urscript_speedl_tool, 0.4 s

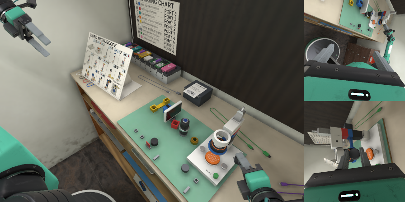R 271 500 249, 6 35 93, 36 87 -35, 28. L -384 244 552, 61 76 -22, 57 -62 -54, 110. Camera 651, -2 68 73, 100 3 0

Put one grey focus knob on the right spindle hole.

speedl(in_tool([0.086, -0.084, 0.094, 0.39, 0.07, 1.09]), a=5) # right
rq_move(255) # right
speedl(in_tool([0.001, 0.000, 0.001, 0.00, 0.00, 0.00]), a=5) # left
rq_move(0) # left
